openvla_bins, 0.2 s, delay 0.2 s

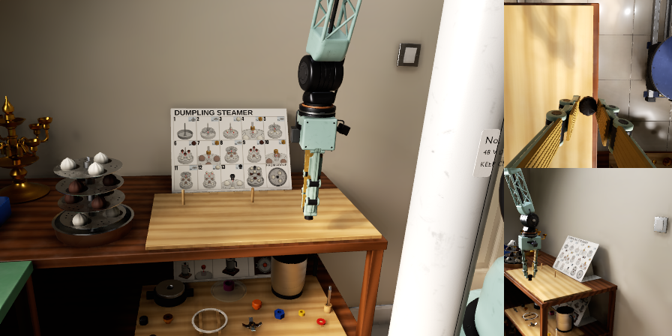R 152 94 1093, -3 95 32, 2 32 -95, 32. Camera 546, 3 -95 -32

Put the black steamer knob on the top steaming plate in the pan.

97 118 126 129 101 118 32
